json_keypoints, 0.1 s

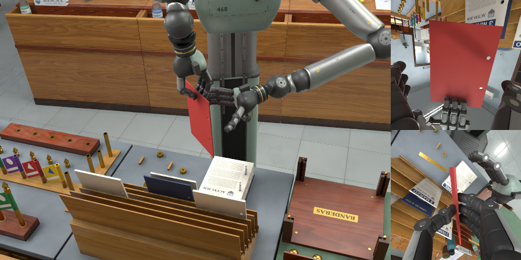R 474 -165 437, -5 13 -99, -43 89 14, 0, tips 0 -6 143, 23 9 146, 0 9 146, -23 9 146. L 448 -118 344, 36 -93 -11, 93 36 -1, 126, tips 0 92 134, 23 -91 136, 0 -91 136, -23 -91 135. Base. Camera 1560 -166 1165, -78 -1 -62, 4 100 -6
{"right": {"points": [480.2, -181.1, 555.6, 478.5, -174.3, 435.4, 469.8, -156.5, 438.1], "thumb": [0.0, -6.2, 143.1], "index": [23.0, 9.1, 146.1], "middle": [0.0, 8.9, 146.2], "ring": [-23.0, 9.0, 145.8]}, "left": {"points": [405.0, -6.4, 356.8, 516.0, -91.5, 343.3, 379.6, -144.0, 344.5], "thumb": [0.0, 91.9, 134.2], "index": [23.0, -90.6, 135.9], "middle": [0.0, -91.0, 135.5], "ring": [-23.0, -90.6, 135.4]}, "base": [0.0, 0.0, 0.000]}

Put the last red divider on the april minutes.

{"right": {"points": [472.6, -176.4, 550.5, 469.5, -167.7, 430.4, 461.5, -149.7, 433.6], "thumb": [0.0, 5.8, 137.1], "index": [23.0, 0.3, 142.5], "middle": [0.0, -2.1, 141.2], "ring": [-23.0, 0.1, 141.8]}, "left": {"points": [405.3, -6.1, 357.0, 516.2, -91.2, 343.5, 379.9, -143.8, 344.7], "thumb": [0.0, 92.3, 134.0], "index": [23.0, -90.2, 135.8], "middle": [0.0, -90.5, 135.4], "ring": [-23.0, -90.4, 135.8]}}
